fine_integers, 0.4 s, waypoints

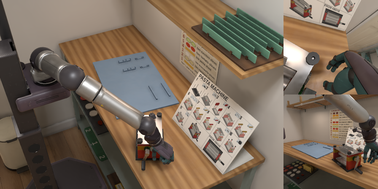R 390 -541 80, -21 13 -97, 82 -51 -25, 31, tips 15 23 125, 24 68 125, 6 69 125, -10 41 60, -21 39 55. Base. Camera -104 -1370 1290, 34 68 -65, 89 -45 -1
38997,-54121,7955,-25477,-14195,1714,3058,1451,2304,12451,2381,6790,12548,578,6934,12547,-969,4079,6007,-2124,3893,5490,0,0,0

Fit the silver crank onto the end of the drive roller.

38996,-54142,8355,-25479,-14191,1715,3040,1498,2383,12455,2383,6915,12593,621,6948,12540,-966,4163,6498,-2102,3892,5778,-1,-6,-2
